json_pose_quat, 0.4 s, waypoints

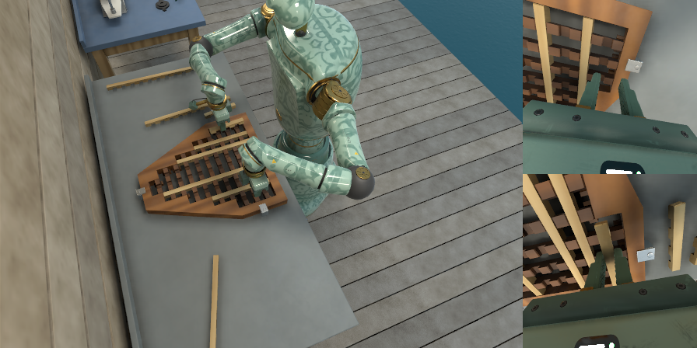R 418 47 64, -4 -1 -100, 0 -100 1, 15. L 406 368 103, 0 -1 -100, 0 100 -1, 30. Base. Camera 593 867 1080, -20 -48 -86, -93 37 1
{"right": {"position": [0.418, 0.047, 0.064], "rotation": [0.003, 1.000, 0.002, -0.022], "gripper": 0.015}, "left": {"position": [0.406, 0.368, 0.103], "rotation": [0.001, -0.002, -1.000, 0.004], "gripper": 0.030}, "base": [0.000, 0.000, 0.000]}

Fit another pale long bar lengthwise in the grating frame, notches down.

{"right": {"position": [0.418, 0.049, 0.062], "rotation": [0.000, 1.000, 0.002, -0.021], "gripper": 0.000}, "left": {"rotation": [-0.002, -0.002, -1.000, 0.003]}}
